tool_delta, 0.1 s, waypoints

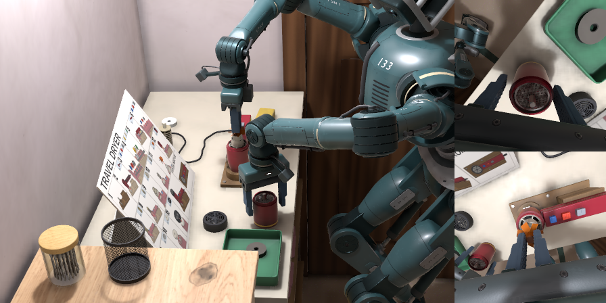R -39 919 1578, 0 100 1, 18 -1 98, 13. L 22 1030 1387, 0 100 1, -93 0 -37, 74. Base. Camera 1077, -4 53 85, 100 7 0

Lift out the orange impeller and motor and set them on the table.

R500500488500499500494 L500500487500500500500
